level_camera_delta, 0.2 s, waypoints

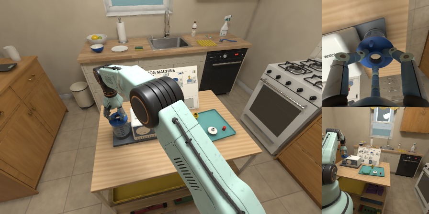R -230 542 523, -1 100 0, -86 -1 51, 35, tips 0 -25 145, 22 13 145, -23 13 145. Base. Camera 704, 0 67 74, 100 0 0

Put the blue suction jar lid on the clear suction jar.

R500494500500500499486t500527485i467480476m534479476 B499501500
